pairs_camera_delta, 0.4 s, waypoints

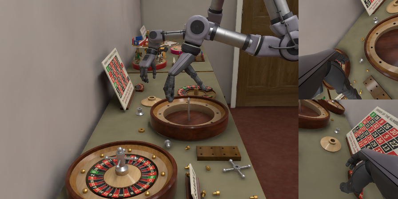R 6 -121 1658, 15 90 40, -67 39 -63, 50, tips 15 14 124, 23 80 126, 5 79 126, -11 40 66, -27 37 59. L 130 -24 996, 34 93 13, 92 -30 -25, 96, tips 15 12 123, 26 -105 124, 5 -106 125, -16 -106 122, -40 -102 103. Base. Camera 592, -5 -92 -38

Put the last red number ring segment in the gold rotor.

R: position x=-65 y=-13 z=+56 rotation rx=-0.6 ry=+20.8 rz=+11.6 thumb thumb_x=+0 thumb_y=+0 thumb_z=+0 index index_x=+0 index_y=-1 index_z=+0 middle middle_x=+0 middle_y=+0 middle_z=+0 ring ring_x=+0 ring_y=+0 ring_z=-1 little little_x=+0 little_y=+0 little_z=-1 | L: position x=+0 y=+0 z=+0 thumb thumb_x=+0 thumb_y=+0 thumb_z=+0 index index_x=+0 index_y=+0 index_z=+0 middle middle_x=+0 middle_y=+0 middle_z=+0 | base forward=+0 left=+0 turn_left=+0.0
